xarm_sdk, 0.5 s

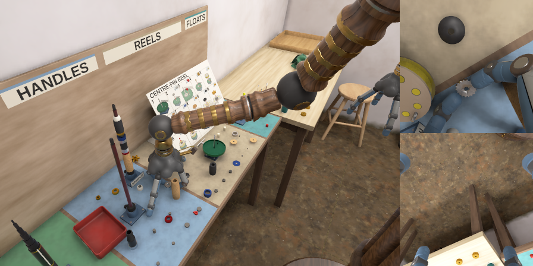R 587 8 185, 0 0 -100, 0 100 0, 195, tips 0 -110 179, 109 0 179, 0 109 179, -109 0 179. L 124 743 -1, 0 0 -100, -5 -100 0, 25, tips 0 22 161, 139 0 163, 0 -22 161, -140 0 163. Base. Camera -424 428 764, 73 25 -63, 32 -95 0
right.set_servo_cartesian([586.8, 8.4, 184.5, -179.9, -0.1, 180.0])
right.set_gripper_position(850)
right.move_thumb(0.0, -109.6, 178.9)
right.move_index(109.4, 0.0, 179.0)
right.move_middle(0.0, 109.4, 179.0)
right.move_ring(-109.4, 0.0, 179.0)
left.set_servo_cartesian([124.4, 743.0, -1.3, -180.0, 0.0, -2.9])
left.set_gripper_position(108)
left.move_thumb(0.0, 22.0, 161.3)
left.move_index(139.4, 0.0, 162.6)
left.move_middle(0.2, -22.4, 161.2)
left.move_ring(-140.3, 0.0, 162.7)
base.move(0.0, 0.0, 0.0)

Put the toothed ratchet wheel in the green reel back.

right.set_servo_cartesian([587.0, 9.0, 184.7, -179.9, -0.2, 180.0])
left.set_servo_cartesian([124.7, 742.8, 3.1, -180.0, 0.0, -2.9])
left.set_gripper_position(40)
left.move_thumb(0.0, 20.2, 160.6)
left.move_index(134.1, 0.0, 166.4)
left.move_middle(0.0, -19.1, 159.7)
left.move_ring(-137.3, 0.0, 164.7)
base.move(-0.1, 0.0, 0.0)
